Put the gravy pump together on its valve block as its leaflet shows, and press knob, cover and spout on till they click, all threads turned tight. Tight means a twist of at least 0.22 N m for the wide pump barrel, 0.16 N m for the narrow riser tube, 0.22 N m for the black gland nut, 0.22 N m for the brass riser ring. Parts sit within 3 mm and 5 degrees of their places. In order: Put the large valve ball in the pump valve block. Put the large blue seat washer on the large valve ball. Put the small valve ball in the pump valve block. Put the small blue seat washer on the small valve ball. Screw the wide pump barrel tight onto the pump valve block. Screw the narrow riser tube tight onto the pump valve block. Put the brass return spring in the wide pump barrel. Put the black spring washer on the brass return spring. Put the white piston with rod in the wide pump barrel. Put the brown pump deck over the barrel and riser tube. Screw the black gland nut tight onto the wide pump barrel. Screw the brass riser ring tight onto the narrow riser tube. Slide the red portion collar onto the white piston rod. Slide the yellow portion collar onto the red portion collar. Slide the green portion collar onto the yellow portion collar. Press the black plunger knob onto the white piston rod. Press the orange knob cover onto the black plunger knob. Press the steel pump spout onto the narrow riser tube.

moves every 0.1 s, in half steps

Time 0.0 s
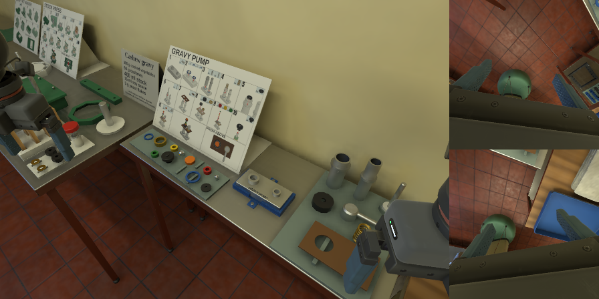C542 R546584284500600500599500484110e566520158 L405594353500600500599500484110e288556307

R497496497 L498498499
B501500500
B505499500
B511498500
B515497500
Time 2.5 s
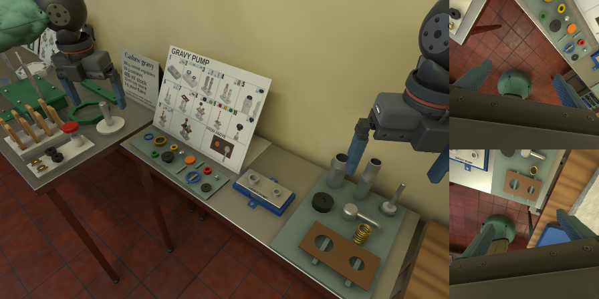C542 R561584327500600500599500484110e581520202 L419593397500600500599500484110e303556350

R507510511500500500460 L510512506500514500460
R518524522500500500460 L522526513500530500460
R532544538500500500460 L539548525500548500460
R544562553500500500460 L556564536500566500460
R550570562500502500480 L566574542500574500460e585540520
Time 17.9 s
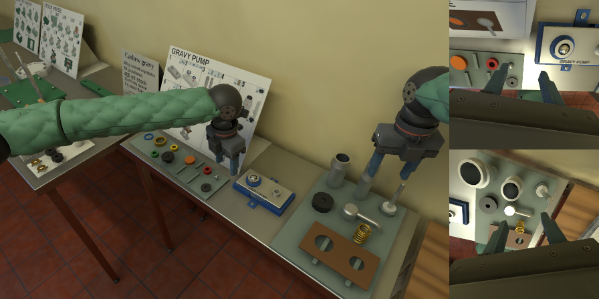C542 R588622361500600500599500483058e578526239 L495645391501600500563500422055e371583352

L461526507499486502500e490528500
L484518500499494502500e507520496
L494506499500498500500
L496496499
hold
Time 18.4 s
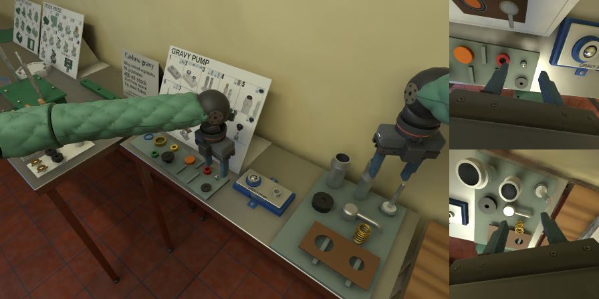C542 R589623361500600500599500483058e578526239 L488650393500600500571500429055e366586353

hold
hold
L500498498500500500470
hold
L498496499
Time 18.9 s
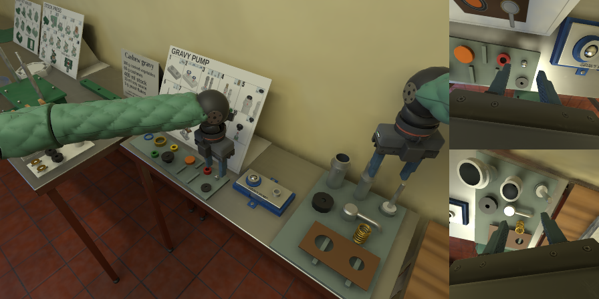C542 R588623361500600500599500483058e578526239 L487650393500600500571500429047e366586353

hold
hold
hold
L498506499
L498522499
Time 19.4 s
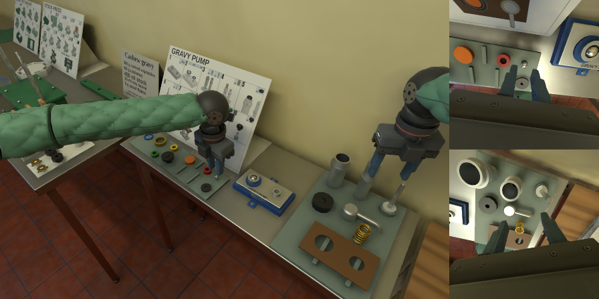C542 R588623361500600500599500483058e578526239 L487650393500600500571500429025e366586353

L497532497
L498532499
L498524499
L498510499
hold
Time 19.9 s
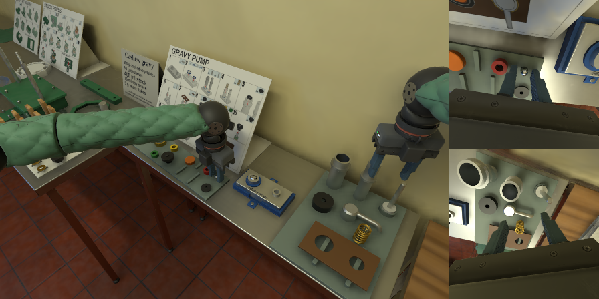C542 R588623361500600500599500483058e578526239 L487658393500600500571500429025e367591352

hold
L497496497500500500485
hold
hold
L498498499500500500497
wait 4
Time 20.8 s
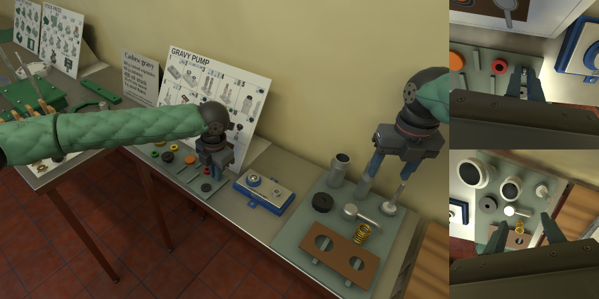C542 R588623361500600500599500483058e578526239 L487658393500600500571500429012e367591352

L500480498
L505462497e521486495
L525444486e541476492
L551438473500498500500e564478484
L577450461e591484476
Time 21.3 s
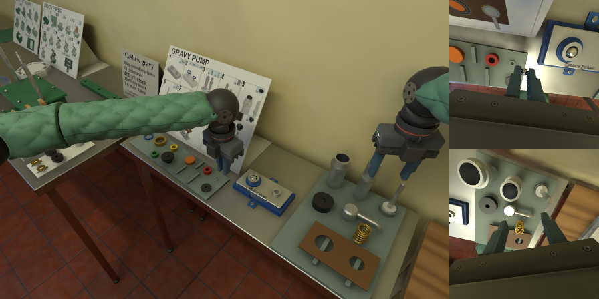C542 R588623361500600500599500483058e578526239 L496646390500600500571500430012e372585352

L590472456500498500500
L594488455
L592494455502498500500
L588498456502496500500e605506450
L582498457e602506446
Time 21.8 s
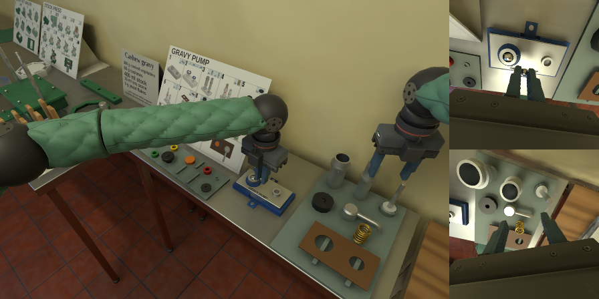C542 R588623361500600500599500483058e578526240 L522645378499600500573500431012e397583343

L562498466e585510453
L538498478e563514462
L516496490e541512474
L503498495e528510481
Le523510484
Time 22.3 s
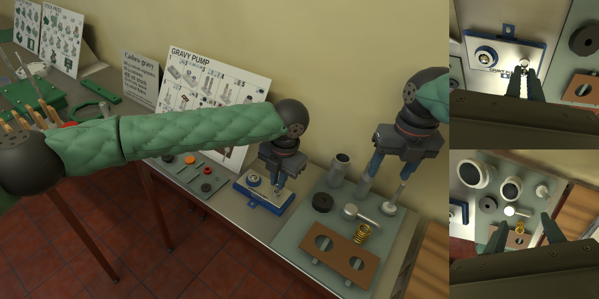C542 R588623361500600500599500483058e577525240 L529645374500600500573500431012e407584337

hold
hold
L497502497
L497510497
L498514499
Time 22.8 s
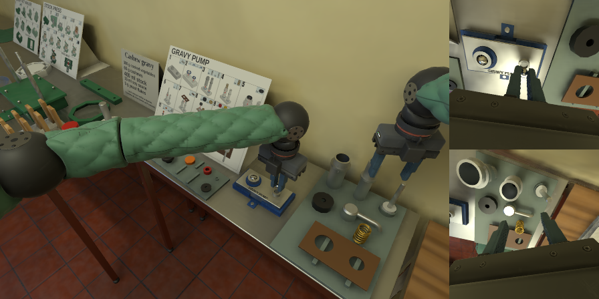C542 R588623361500600500599500483058e578526239 L530647374500600500573500431012e407584337

L498514499
L498514499
L497512497
L497504497
hold
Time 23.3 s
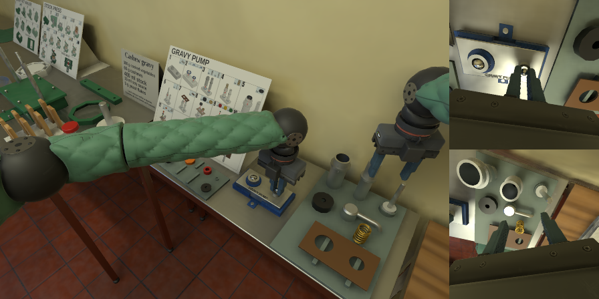C542 R588623361500600500599500483058e577526240 L530651374500600500573500431012e407587337

hold
L498496499500500498510
hold
hold
hold
hold
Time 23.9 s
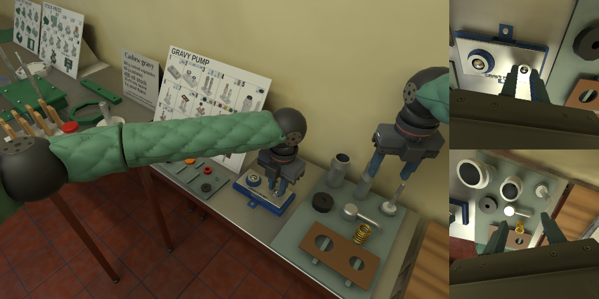C542 R588623361500600500599500483058e577526240 L530651374500600500573500431022e407587337

hold
L496478499500498500525
L488458503500500500500
L462450520500504500500e492476508
L434454541500508500500
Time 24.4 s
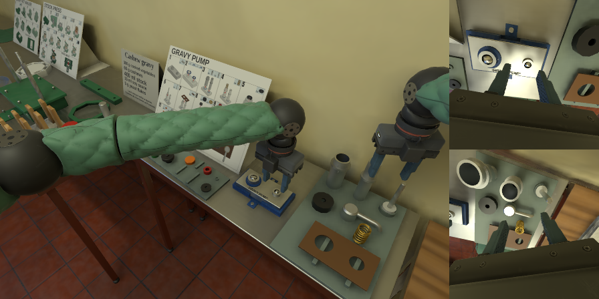C542 R588623361500600500599500483058e577526240 L526644376500600500572500431047e403583339

L417470555500510500500
L407488560500508500500
L404504560500508500500e440512525
L404508560500510500500e444510522
L404506562500510500500e443510518
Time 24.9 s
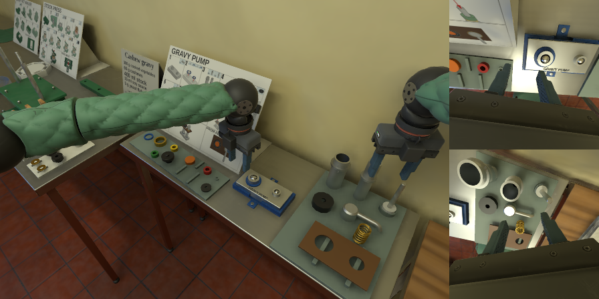C542 R588623361500600500599500483058e578526239 L504642391500600500567500425047e381582349

L405508560500508500500
L404508560500508500500
L405508560500510500500
L404508562500510502500e459510508
L402508561500510502500e456506506
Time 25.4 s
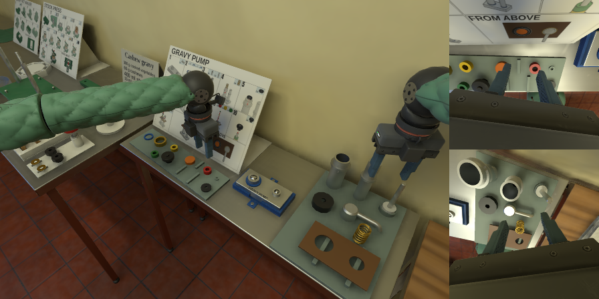C542 R588623361500600500599500483058e578526239 L476645411500600500559500419047e361583354

L405506558500510500500e460510506
L405508560500510500500e466514504
L406508562500510500500e469518501
L405508560500508500500e471516501
L402508563500508500500e473512500
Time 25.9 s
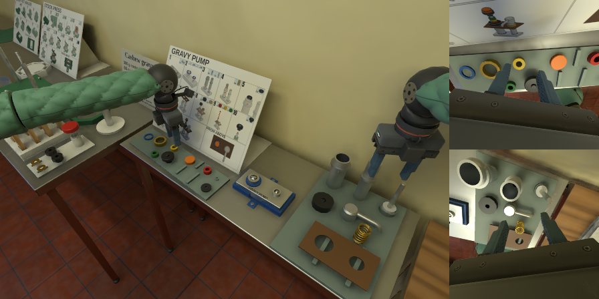C542 R588623361500600500599500483058e578526239 L452648426500600500551500414047e344584356

L405508560500510500500e482512500
L407508560500510500500
L414506554500508500500
L434506541500506500500
L457502527502504500500
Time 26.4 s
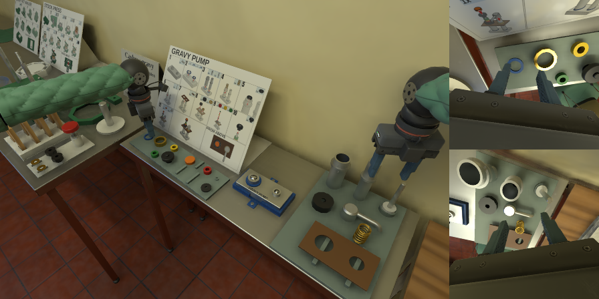C542 R588623361500600500599500483058e578526239 L427651443500600499543499410047e334586356

L476500512502502501500
hold
hold
L500510498500510500500
L500524498500518500500
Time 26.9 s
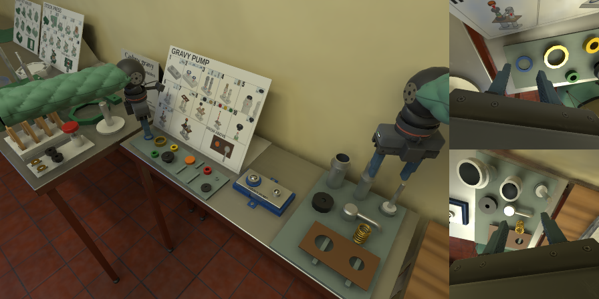C542 R588623361500600500599500483058e578526239 L424652445500600500542500409047e333587356

L498532499500512500500e533522498
L498530499e530522497
L500518498e530520497
Le531514499
hold
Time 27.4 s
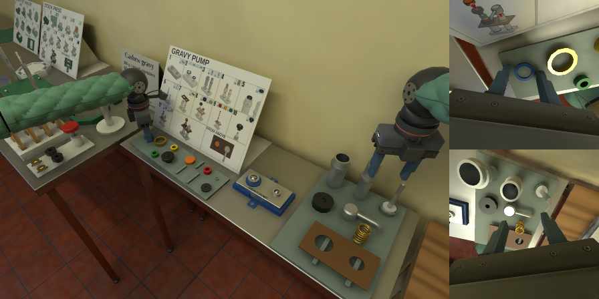C542 R588623361500600500599500483058e578526239 L424659445500600500535500406047e334590355

hold
L497496497500502500485
hold
hold
L498498499500498498496
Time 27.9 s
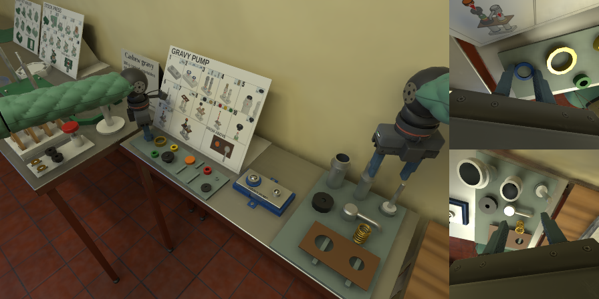C542 R588623361500600500599500483058e578526239 L424659445499600500534500406034e334590355

hold
L498496499500500500500
hold
hold
L497478497
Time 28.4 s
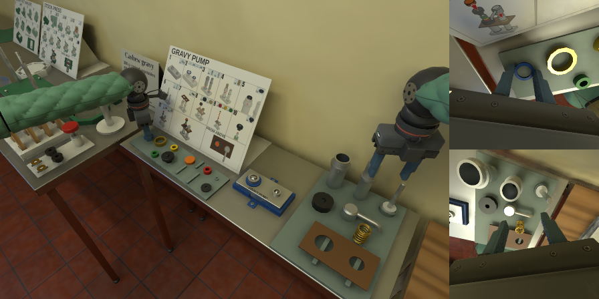C542 R588623361500600500599500483058e578526239 L424659445500600500535500406034e334590355

L499454496
L504424493e523468503
L513404487
L531396476
L549412463500500500500
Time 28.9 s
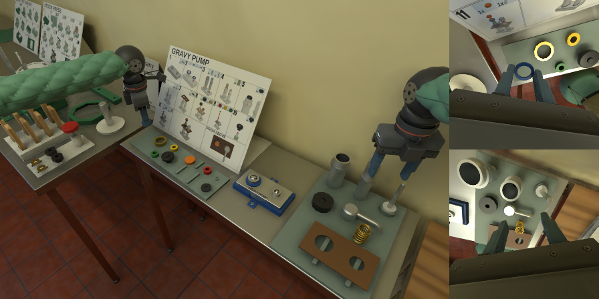C542 R588623361500600500599500483058e578526239 L428639443500600500535500406034e334580356

L568440451e554478501
L584464440e566488500
L591490435500498500500e570506500
L591506435e571516497
L591512435e577516496
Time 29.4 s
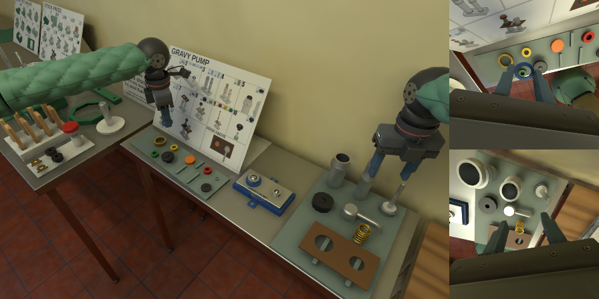C542 R588623361500600500599500483058e578526239 L449631429500600500535500406034e345576356

L593514434e581516493
L591512435e582518490
L593514432500498498500e586518489
L591514435
L591512435
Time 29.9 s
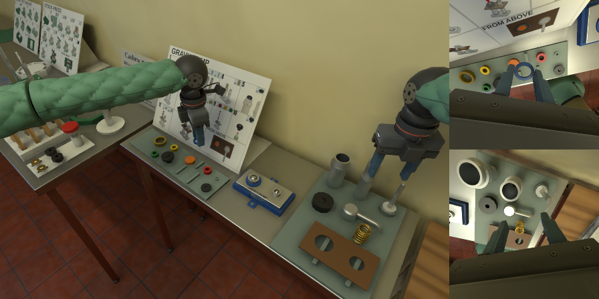C542 R588623361500600500599500483058e578526239 L477636409500600500536500407034e362578354

L593512434
L591512435e599514476
L591512435500498500500
L591512435
L589512435
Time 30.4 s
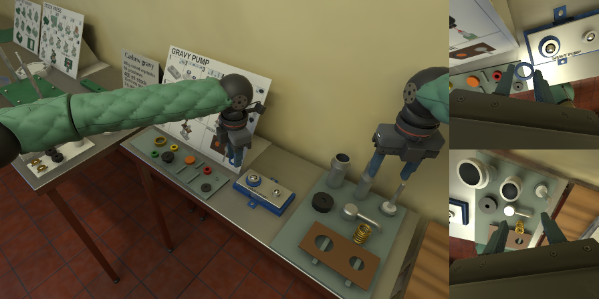C542 R588623361500600500599500483058e578526239 L501640393500600500537500407034e383581348

L593512432e607520456
L588512438e606514452
L580510441e597516450
L561508454501498498500e582518457
L541502467e563512464
